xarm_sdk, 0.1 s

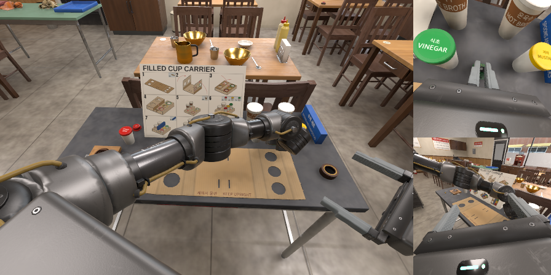R 415 -110 287, 35 93 -7, 91 -32 28, 110. L 749 36 22, 66 27 -70, 38 -92 0, 11. Base. Head 27 46. Camera 122 36 604, 62 32 -72, 45 -89 0
right.set_servo_cartesian([415.4, -110.1, 286.9, 104.1, -73.4, 146.0])
right.set_gripper_position(850)
left.set_servo_cartesian([749.4, 36.0, 22.3, 179.9, -45.2, 22.7])
left.set_gripper_position(87)
base.move(0.0, 0.0, 0.0)
head.move(27.0, 45.9)

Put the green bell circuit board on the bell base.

right.set_servo_cartesian([415.1, -110.1, 287.1, 104.1, -73.4, 145.9])
left.set_servo_cartesian([749.6, 35.5, 22.1, 179.9, -45.2, 22.7])
left.set_gripper_position(64)
